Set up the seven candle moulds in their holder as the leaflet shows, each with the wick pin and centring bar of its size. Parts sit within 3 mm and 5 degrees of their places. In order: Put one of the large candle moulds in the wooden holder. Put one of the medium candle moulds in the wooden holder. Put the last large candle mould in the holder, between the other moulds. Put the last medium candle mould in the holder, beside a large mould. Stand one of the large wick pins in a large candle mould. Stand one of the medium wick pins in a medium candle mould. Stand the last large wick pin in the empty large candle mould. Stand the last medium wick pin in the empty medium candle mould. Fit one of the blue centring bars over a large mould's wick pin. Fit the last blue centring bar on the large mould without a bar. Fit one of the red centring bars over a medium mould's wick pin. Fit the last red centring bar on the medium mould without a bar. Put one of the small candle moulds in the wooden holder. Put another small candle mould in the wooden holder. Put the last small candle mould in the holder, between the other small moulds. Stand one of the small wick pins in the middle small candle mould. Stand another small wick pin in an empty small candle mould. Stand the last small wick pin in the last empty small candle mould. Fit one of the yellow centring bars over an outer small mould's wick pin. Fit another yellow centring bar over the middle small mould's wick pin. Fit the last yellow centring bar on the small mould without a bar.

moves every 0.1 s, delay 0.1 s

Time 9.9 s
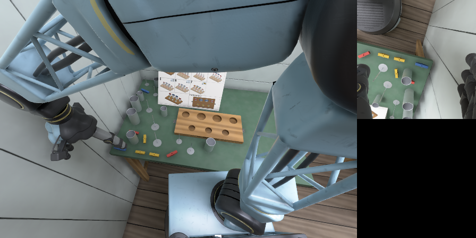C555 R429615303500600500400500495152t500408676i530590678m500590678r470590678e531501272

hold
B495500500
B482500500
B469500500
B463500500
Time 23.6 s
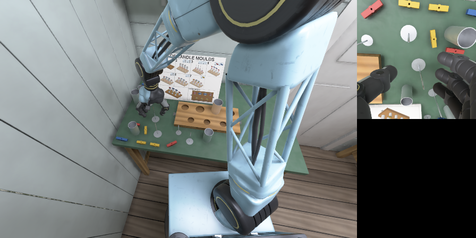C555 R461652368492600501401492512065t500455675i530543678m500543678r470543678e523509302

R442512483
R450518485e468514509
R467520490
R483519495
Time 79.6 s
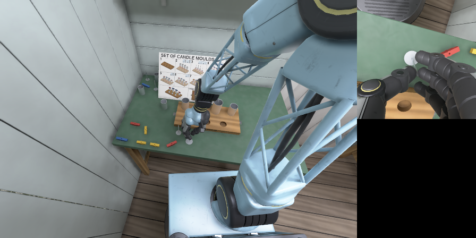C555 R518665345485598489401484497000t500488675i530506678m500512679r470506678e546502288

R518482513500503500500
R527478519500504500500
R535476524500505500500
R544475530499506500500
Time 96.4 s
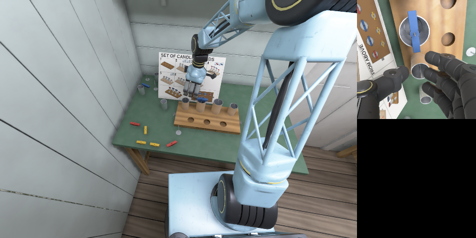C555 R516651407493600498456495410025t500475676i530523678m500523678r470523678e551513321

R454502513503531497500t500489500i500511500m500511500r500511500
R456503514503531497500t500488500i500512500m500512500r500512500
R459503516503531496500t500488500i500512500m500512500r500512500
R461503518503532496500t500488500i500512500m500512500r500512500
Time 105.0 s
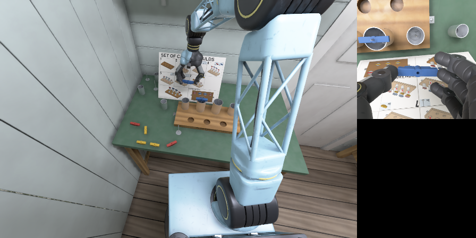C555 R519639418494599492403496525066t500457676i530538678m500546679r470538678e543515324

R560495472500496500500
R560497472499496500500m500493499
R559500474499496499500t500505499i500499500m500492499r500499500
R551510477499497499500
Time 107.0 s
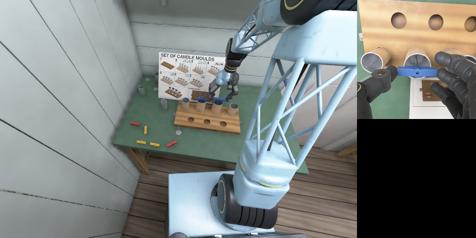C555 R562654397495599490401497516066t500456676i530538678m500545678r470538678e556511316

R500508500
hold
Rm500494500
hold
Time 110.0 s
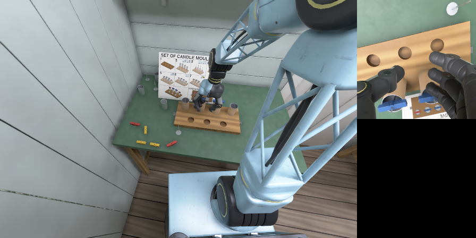C555 R534652374494600500412495547042t500467676i530531678m500532678r470531678e548503292

R456509463504517499500t500504500i500495500m500495500r500495500
R456509464504517499500t500504500i500495500m500495500r500495500
R457509465503517499500t500502500i500499500m500499500r500499500
R460509467502515499500i500499500m500499500r500499500
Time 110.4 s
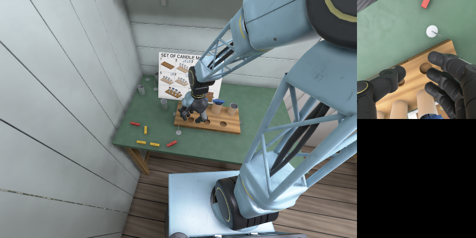C555 R518656361497600506424494565034t500470676i530526678m500527678r470527678e545501285

R462509469502514499500
R464511471502514500500t500503499i500498499m500498499r500498499
R466516472502513499500t500501500i500499500m500499500r500499500
R468522474502513499500
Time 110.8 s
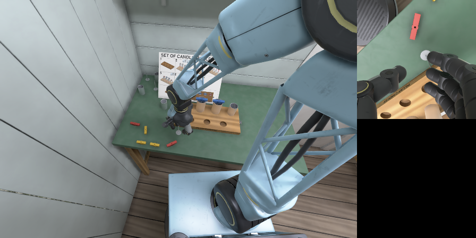C555 R500661347502599510441493580031t500472675i530525678m500526678r470526678e540501282

R473530478502512499500t500503500i500498500m500498500r500498500
R479535483501510500500t500506498i500496499m500496499r500496499
R488532490500506500500t500499500i500500499m500500501r500500501
R495524496t500499501i500501500m500501500r500501500
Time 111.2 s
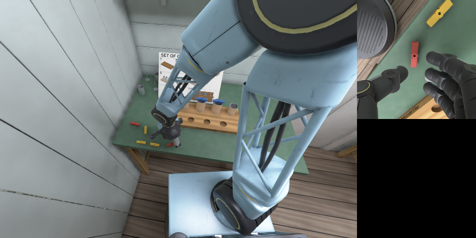C555 R492675340505599511452492588026t500475674i530523677m500524678r470523678e528505292

R500512499
R500504499r500501500
hold
hold
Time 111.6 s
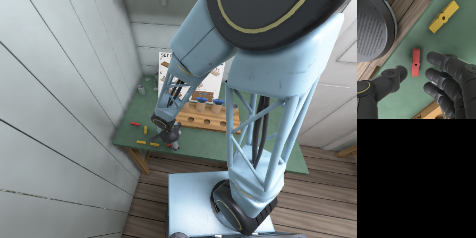C555 R491678339505599512453492588030t500472676i530525678m500526678r470525678e525506295

R501507502t500502500i500499500m500499500r500498500
R502515502t500505500i500496500m500496500r500495500
R501519502t500505500
R500516501t500505500i500496500m500496500r500495500
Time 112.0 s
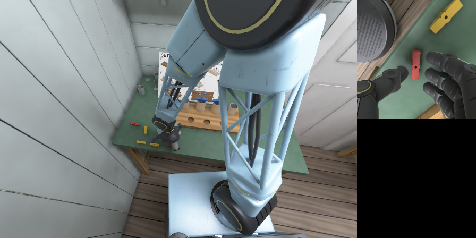C555 R492682340505599511453492588026t500475676i530523678m500524678r470523678e523507298

R500509500t500505500i500496500m500496500r500495500
Rt500505500i500496500m500496500r500495500
Rt500505500i500496500m500496500r500495500
R500500500t500505500i500496500m500496500r500495500
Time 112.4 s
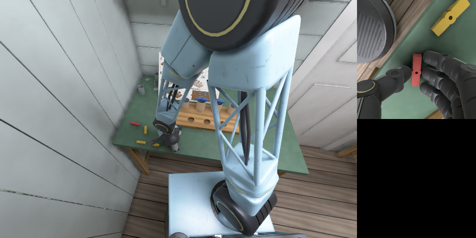C555 R492685340505599511452492588016t500480676i530519678m500519678r470517678e519510301

Rt500501500i500496500m500496500r500495500
Rt500501499i500501500m500501500r500499499
R500498500t500504498i500499499m500499499r500499499
R501489500t500508497i500498499m500499499r500498499
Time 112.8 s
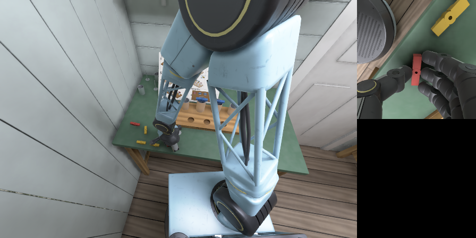C555 R491685340505599512452492588014t500481676i530517678m500518678r470515678e519510301

R503477501t500507498m500497499
R511464506500502500500r500498499
R520456512500505500500i500498500r500498500
R532458519500508500500t500497502i500500501m500501501r500500501
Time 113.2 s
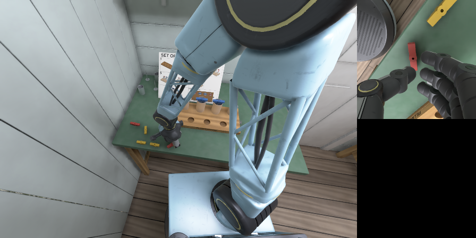C555 R496672342505599512455492589005t500488674i530515677m500516677r470512677e532504290

R543464524500510500500t500500502i500497501m500498501r500497501
R551475529500511499500t500501502i500496501m500497501r500496501
R555482531500512499500t500504501i500495500m500495500r500495500
R556487532500512499500t500505500i500494500m500495500r500496500
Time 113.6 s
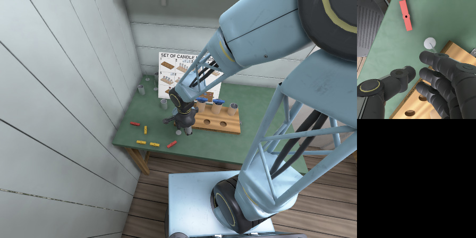C555 R512661352506599511467491594004t500487676i530512678m500514678r470510679e541501282

R556488532500512499500i500495500m500495500
R556489531500512499500m500495500
R556490532500512499500t500503499i500499499m500498499r500498499
R557490532500511499500t500504499i500499499m500498499
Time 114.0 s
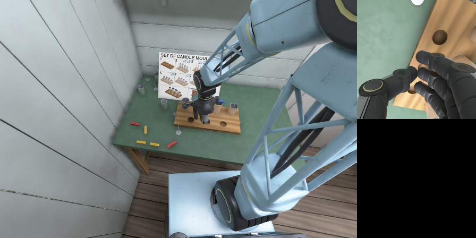C555 R538655367508599509486492599000t500490676i530507678m500510679r470507678e546501283

R557490532500511499500
R557489532500511499500
R557490532501511498500
R556491531500510498500t500502499
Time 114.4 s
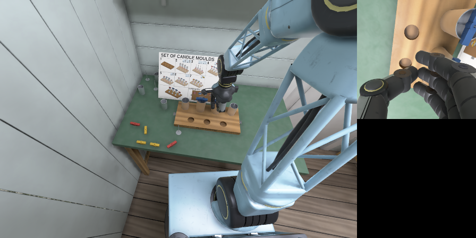C555 R559651378509599508500492600000t500491676i530507678m500511679r470506678e549502288

R555493531500509499500
R550497528500508499500
R541503523501506499500
R525508514501504499500
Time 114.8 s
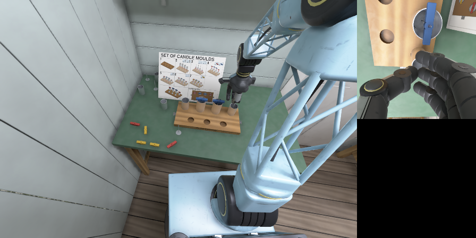C555 R582649391510599506513493599000t500491676i530507678m500511679r470506678e553506302

R512512507
R504509502
hold
R500500500
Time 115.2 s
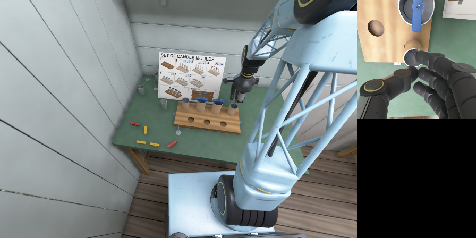C555 R586652393511599506515492599000t500491676i530507678m500511679r470506678e554507306

hold
hold
hold
hold
hold
hold
hold
hold
hold
hold
hold
hold
hold
hold
hold
hold
hold
hold
hold
hold
hold
hold
hold
hold
hold
hold
hold
hold
hold
hold
hold
hold
hold
hold
hold
hold
hold
hold
hold
hold
Rm500498499
hold
hold
Rm500497499
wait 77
R498500499
R491497494500499500500t500500499i500502500m500499499r500502500
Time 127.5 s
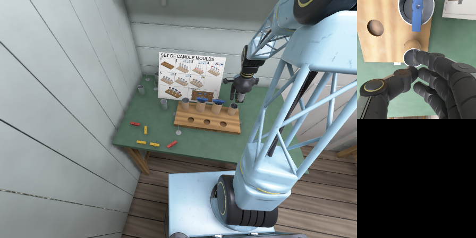C555 R586652393511599507515492599000t500491676i530507678m500512679r470506678e554507306

R481495488500497500500t500492500i500509501m500506500r500510501
R466496480500494501500t500483500i500516501m500511500r500517501
R454501474500492501500t500482500i500517500m500513500r500518500
R446504470499490502500i500512500
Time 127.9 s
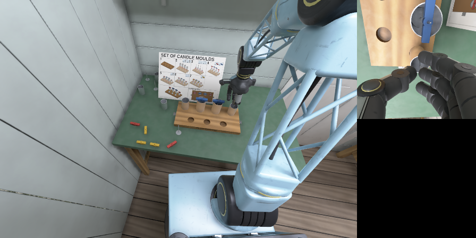C555 R578651388510599507510492599007t500486676i530514678m500516678r470513678e552505300

R444506468499489502500
R444507467499487502500
R443508466499486502500
R442507466499486502500
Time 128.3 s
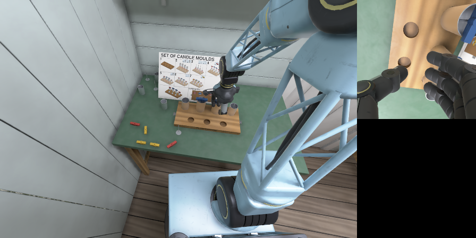C555 R552654374507599508492492599029t500473676i530525678m500525678r470526678e548502287

R442508467498485503500
R443508467498485503500
R443508467498485503500
R442508467498485503500
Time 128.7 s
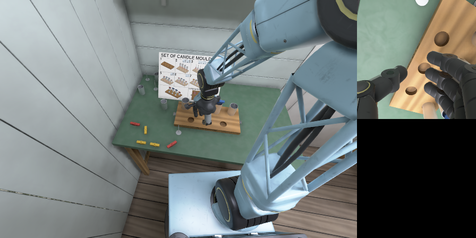C555 R528657359503600508471494595030t500472676i530525678m500525678r470526678e545501281

R442509467498486503500
R444514468498486502500
R447520469498486502500
R454530475498488503500
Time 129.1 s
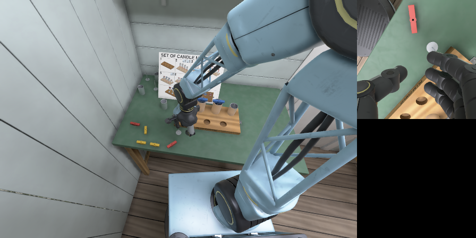C555 R507661348501600506454495589030t500472676i530525678m500525678r470526678e542501281

R465537481498491503500
R479535489498494502500
R491527495
R498515499
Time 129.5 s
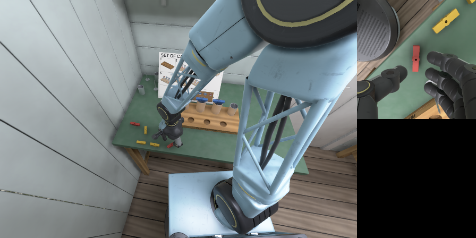C555 R492676339498600504442496581030t500472676i530525678m500525678r470526678e531506297

hold
hold
hold
R501508502t500502500i500498500m500498500r500499500
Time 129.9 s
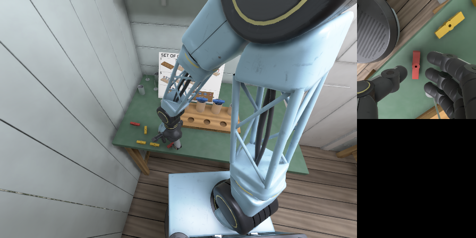C555 R491678339497600504442495581030t500472676i530525678m500525678r470526678e530506298

R501515502t500505500i500495500m500494500r500496500
R501519502
R501517500t500505500i500495500m500494500r500496500
R500510500t500505500i500495500m500494500r500496500
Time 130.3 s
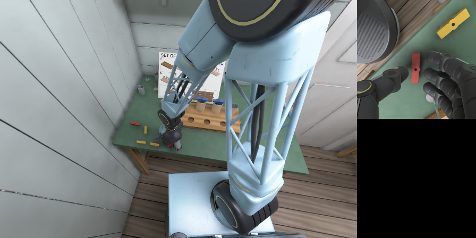C555 R492684339497600503442496581021t500476676i530521678m500520678r470523678e525509305

Rt500505500i500495500m500494500r500496500
R500500500t500505500i500495500m500494500r500496500
Rt500501500i500495500m500499500r500496501
Rt500499500i500495500m500499499r500496500
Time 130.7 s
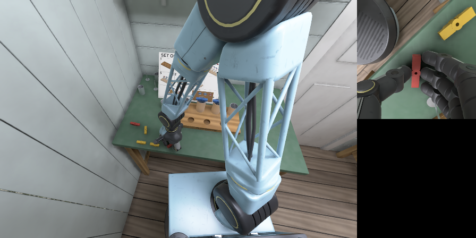C555 R492686339497600504442495581013t500480676i530516678m500516679r470518678e524510306

Ri500494500r500495500
R500498500i500499500r500498500
R501489500t500504499i500499499m500497499
R502477501t500508497i500498498m500496499r500499499
